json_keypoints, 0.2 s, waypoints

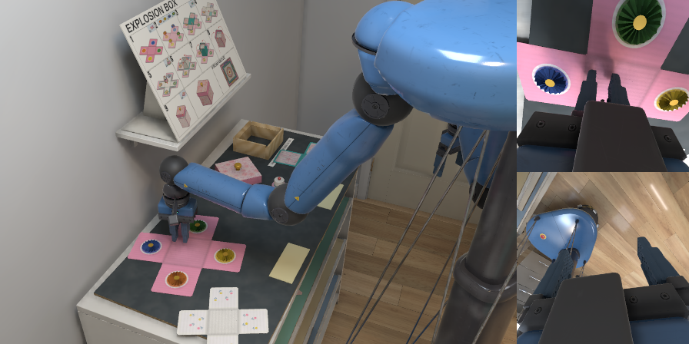R 289 -369 966, 0 0 -100, 0 -100 0, 94. L 509 459 908, 0 1 -100, -66 -75 -1, 20. Base. Camera -498 863 1881, 68 -45 -58, -54 -84 1
{"right": {"points": [289.2, -369.0, 1086.4, 289.1, -312.1, 966.3, 289.1, -426.1, 966.4]}, "left": {"points": [508.9, 458.2, 1027.7, 495.5, 444.2, 907.6, 522.1, 474.1, 907.8]}, "base": [0.0, 0.0, 0.000]}

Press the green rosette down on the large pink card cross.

{"right": {"points": [289.5, -369.2, 1086.1, 289.5, -312.2, 966.1, 289.5, -426.2, 966.1]}, "left": {"points": [540.1, 398.4, 1027.3, 526.3, 383.1, 907.4, 553.1, 412.9, 907.2]}, "base": [-0.1, 0.2, 0.000]}
